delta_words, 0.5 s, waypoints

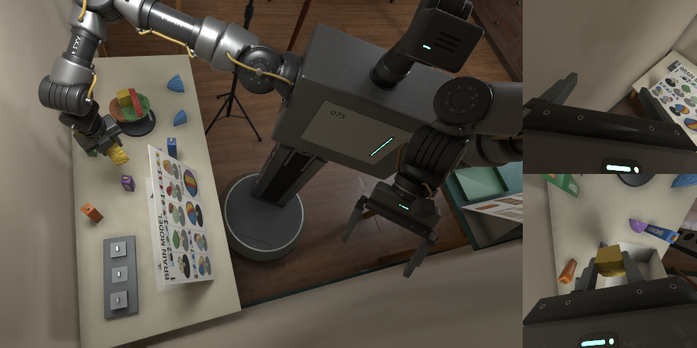R -278 925 447, 13 99 6, 76 -14 63, 42. L 333 524 88, -19 71 -68, -78 32 54, 110. Base. Camera 1955, 19 90 39, 98 -21 0

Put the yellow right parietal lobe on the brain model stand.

R left 22 down 26 away 165 tipaway 4 cw 11 tipright 5 close 10 L right 0 B500500500
